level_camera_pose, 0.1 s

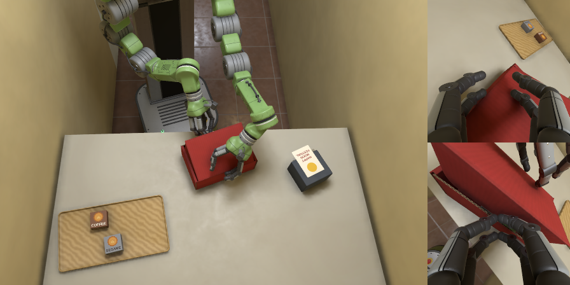R 24 1195 617, 27 80 -54, -53 -35 -77, 0, tips 19 -8 145, 18 5 146, -18 5 146, -18 -8 146. L 80 1174 457, -54 69 -48, -83 -35 43, 45, tips 18 31 146, 18 -30 146, -18 -31 147, -18 31 147. Base. Camera 1288, 4 90 43, 100 -5 0
R506799404527580446447465423000t500500500i500500500m500500500r500500500 L520794364446569452417465543045t500500500i500500500m500500500r500500500 B500500500

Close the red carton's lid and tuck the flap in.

R504797406527580446447465423000t500501500i500499500m500497499r500503498 L520795365446570452418469548045m500501500
